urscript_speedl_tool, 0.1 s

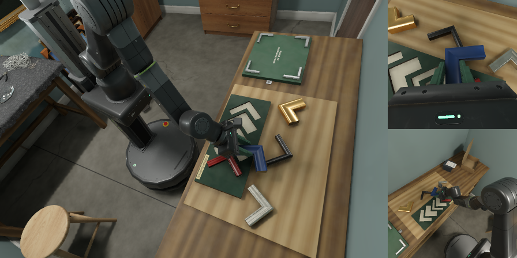R 57 662 323, 65 76 -3, 0 -4 -100, 32. Base. Camera 1599, -16 83 53, 98 19 0

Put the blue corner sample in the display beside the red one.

speedl(in_tool([-0.086, -0.083, -0.072, 0.48, 0.34, -0.36]), a=5)
rq_move(204)
set_base([0.000, 0.000, 0.00])
